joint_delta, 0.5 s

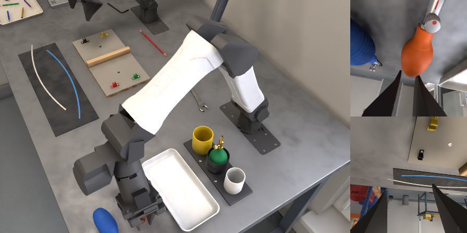R joints 3 -31 134 40 89 -18, 308 -299 115, 60 4 -80, -29 94 -17, 75. L joints -6 26 94 51 127 79, 454 412 34, 5 60 -80, -100 4 -3, 24. Camera 540 687 747, -33 -54 -77, -86 52 0

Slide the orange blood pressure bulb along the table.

L543502504518507537500
